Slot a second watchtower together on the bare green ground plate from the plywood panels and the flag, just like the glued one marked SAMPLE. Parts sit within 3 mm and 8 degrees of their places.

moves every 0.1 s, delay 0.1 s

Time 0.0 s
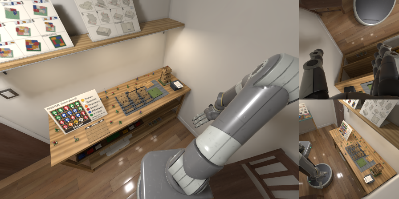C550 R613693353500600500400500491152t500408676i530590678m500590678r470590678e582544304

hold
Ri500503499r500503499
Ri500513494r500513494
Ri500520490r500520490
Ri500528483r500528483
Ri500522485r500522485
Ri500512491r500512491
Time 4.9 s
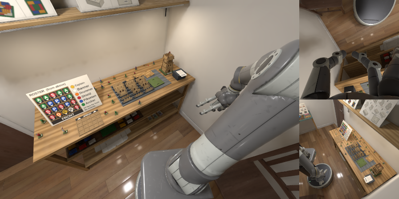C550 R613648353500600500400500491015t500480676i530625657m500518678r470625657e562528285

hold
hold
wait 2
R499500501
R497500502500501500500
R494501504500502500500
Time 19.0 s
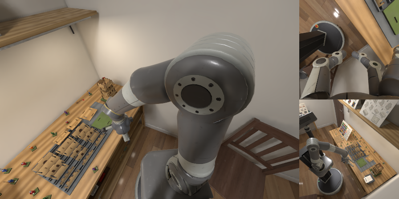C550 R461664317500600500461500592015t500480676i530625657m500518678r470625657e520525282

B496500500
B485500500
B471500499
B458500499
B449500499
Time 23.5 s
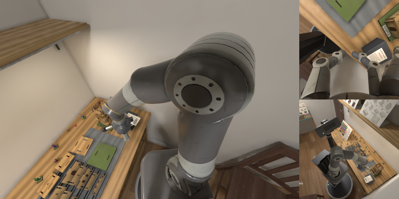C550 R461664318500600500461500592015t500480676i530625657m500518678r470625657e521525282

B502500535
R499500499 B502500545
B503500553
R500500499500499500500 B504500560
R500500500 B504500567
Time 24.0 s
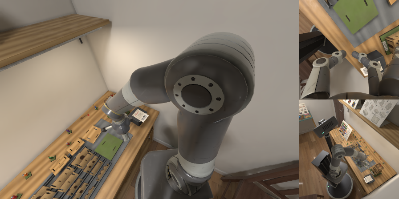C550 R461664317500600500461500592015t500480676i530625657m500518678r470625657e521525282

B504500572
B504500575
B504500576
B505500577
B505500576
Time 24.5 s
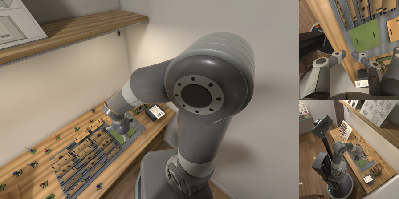C550 R461664317500600500460500592015t500480676i530625657m500518678r470625657e521525282

R500500500 B504500574
B504500570
B504500564
B504500556
B503500548
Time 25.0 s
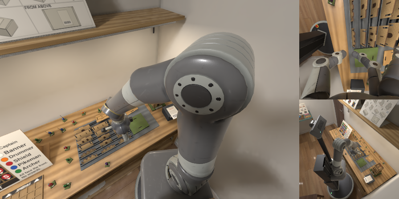C550 R461664317500600500460500592015t500480676i530625657m500518678r470625657e521525282

B502500540
B502500530
B501500519
R501500501 B501500508
hold
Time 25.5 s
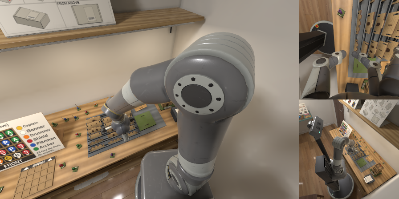C550 R461664317500600500460500592015t500480676i530625657m500518678r470625657e521525282

R501500501
hold
hold
R500490500
R498483502
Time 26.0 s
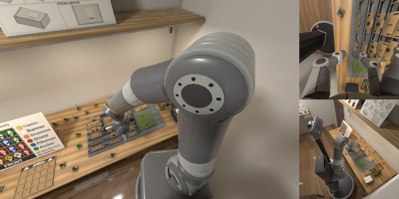C550 R461664317500600500460500592015t500480676i530625657m500518678r470625657e521525282

R487488513
R474499527
R465508535
R463513536
R463514536
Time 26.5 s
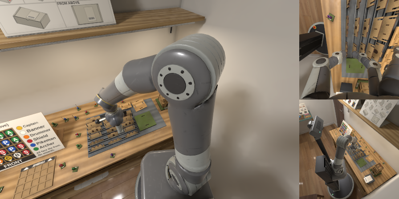C550 R449662329500600499460501592015t500480676i530625657m500518678r470625657e516528290

R462514537
R461514537501501501500
R463514537
R464513536
R467514533
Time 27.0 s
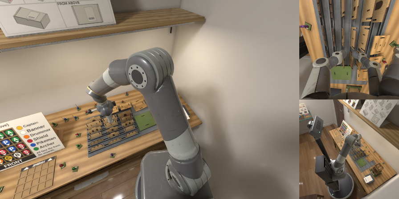C550 R430669348501600499461501592015t500480676i530625657m500518678r470625657e499542310

R473517526
R480519519
R489518511
R496515504
R499508500
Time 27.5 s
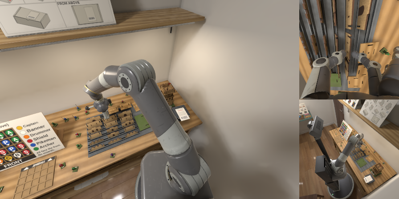C550 R417679361501600499461501592015t500480676i530625657m500518678r470625657e489556320

hold
hold
hold
R501507500
R501514500
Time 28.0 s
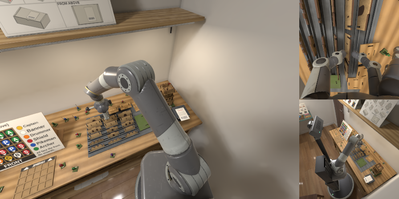C550 R416681361500600500461500592015t500480676i530625657m500518678r470625657e488556320

R500516500
R500513499
R502507496
R503501494t500505500m500496500
R503498494m500495500
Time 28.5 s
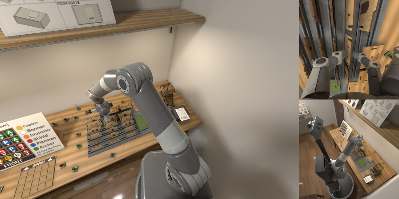C550 R417687360500600500461500592015t500480676i530625657m500518678r470625657e486559322

R503499494t500505500m500495500
Rt500505500m500495500
Rt500505500m500495500
R500499500t500505500m500495500
Rt500503499i500499501m500496498r500499501
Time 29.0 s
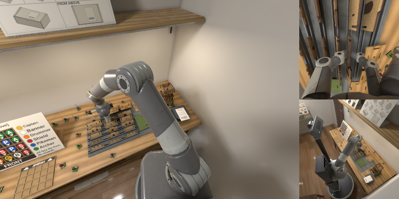C550 R418687358500600500461500592002t500486676i530625657m500512679r470625657e487558321

R500498500t500507496i500495505m500488494r500495505
R500490500t500512494i500493506m500481490r500493506
R500479500t500513494i500493506m500480490r500493506
R503465500i500492506r500492506
R508457499i500492506m500480491r500492506
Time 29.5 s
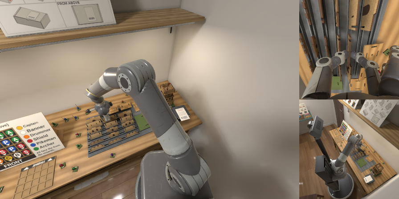C550 R418680358500600500461500592000t500488676i530618663m500510678r470618663e488555319

R521458497501500500500i500492506r500492506
R535466496i500492505r500492505
R547483495501499500500i500492505r500492505
R553500494501499500500i500493504r500493504
R556507494501500500500i500493504r500493504
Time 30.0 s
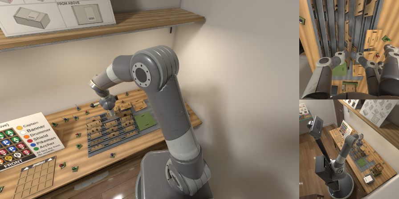C550 R435664356499600503460497592000t500488676i530606671m500510678r470606671e502540310

R556507493501500500500
R556507493502500500500i500495502r500495502
R556507494502500500500
R557507494501499500500i500496501r500496501
R556508493501499500500i500496502r500496502
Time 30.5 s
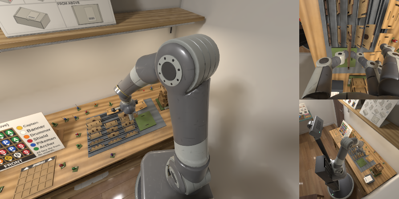C550 R464668353497600506460493591000t500488676i530598675m500510678r470598675e518531300

R554509493501500500500
R549511494502500500500
R537518496
R524524497
R512523499
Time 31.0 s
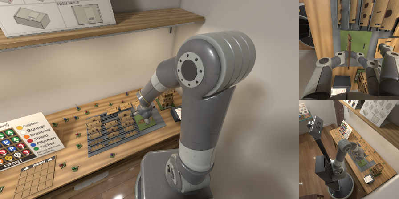C550 R492676350496600509459490591000t500488676i530594677m500510678r470594677e527527294

R504517500
R500509499
hold
R500500500
hold
hold
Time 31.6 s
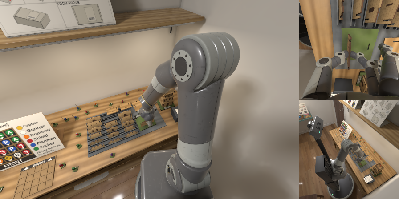C550 R494682350497600509459491591000t500488676i530594677m500510678r470594677e526530300

R500501500
R500502500500499501500
R500503500
R500503501
R500504500
R500505500
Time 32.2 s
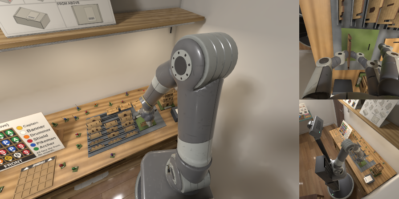C550 R494684350496600509458490590000t500488676i530594677m500510678r470594677e525530301

R500505500
R500504500
hold
hold
Rt500509496m500485493
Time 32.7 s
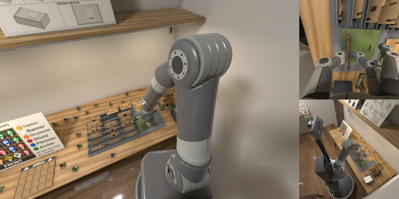C550 R494686350496600509458490590000t500488676i530594677m500510678r470594677e525531303

Rt500503499m500495498
Rt500499500m500501500
Rt500498500m500502500
Rt500497500m500503500
Rt500496500m500503500
Rt500494500i500515492m500505500r500515492
Ri500517491r500517491
Ri500517490r500517490
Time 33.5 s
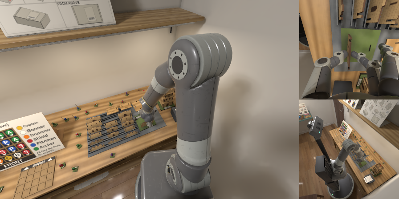C550 R494686350496600509458490590009t500483676i530597675m500515678r470597675e525531303

Ri500515489r500515489
Ri500513490r500513490
R500499500i500510492r500510492
R500497500i500506495r500506495
R500489500
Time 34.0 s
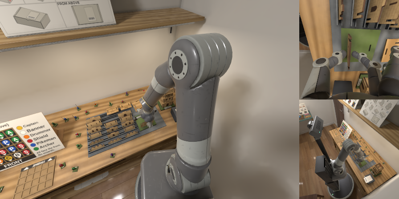C550 R494686350496600509458490590015t500480676i530620661m500518678r470620661e525531303

R498479500
R489469500i500501499r500501499
R477465500
R460476499500500500500
R447492500
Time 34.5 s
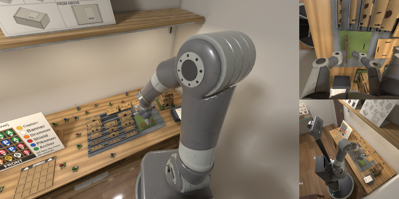C550 R491675350496599509458490590015t500480676i530624657m500518678r470624657e527527293

R441501500500501500500
R440502500501501500500e477511519
R440501499e475512518
R441502499501500501500
R441503499501500502500
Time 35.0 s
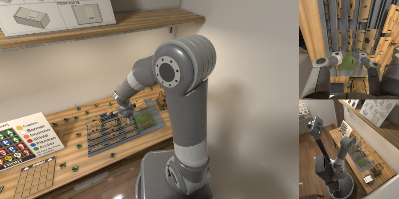C550 R457671350496599510459489591015t500480676i530624657m500518678r470624657e514532300

R441502499
R441501499502500501500
R441502499
R441502499
R442502500501500501500
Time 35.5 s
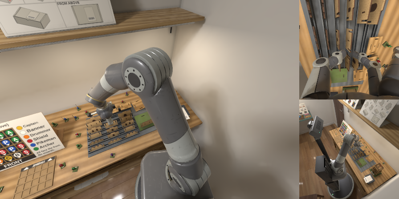C550 R427672349496599512460488591015t500480676i530625657m500518678r470625657e496542307

R443502500502501502500
R445503499
R454508499
R465513500501500501500
R480515500
